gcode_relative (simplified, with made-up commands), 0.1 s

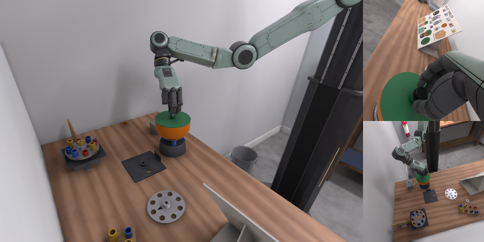R 702 -84 1067, 0 0 -100, 0 100 0, 26, tips 19 34 149, 31 80 150, 8 79 150, -13 52 68. Base. Camera 922 596 1401, -31 -82 -48, -94 34 3

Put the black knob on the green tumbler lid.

G91 G1 X0.3 Y-0.3 Z-2.4 A0.0 B0.0 C0.0 S11.6
